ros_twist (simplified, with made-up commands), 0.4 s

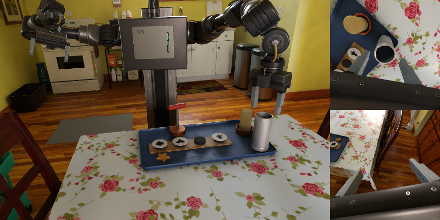R 499 -363 317, 79 21 -58, 46 -83 32, 110. L 653 430 158, 0 0 -100, 74 67 0, 71. Base. Camera 1356 174 458, -91 -10 -40, -9 100 -4

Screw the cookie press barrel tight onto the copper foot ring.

right_twist: {linear: {x: 0.000, y: 0.000, z: 0.000}, angular: {x: 0.00, y: 0.00, z: 0.00}}
right_gripper: {position: 0.110}
left_twist: {linear: {x: 0.000, y: -0.001, z: -0.087}, angular: {x: 0.00, y: 0.00, z: 0.00}}
left_gripper: {position: 0.071}
cmd_vel: {linear: {x: 0.000, y: 0.000}, angular: {z: 0.000}}
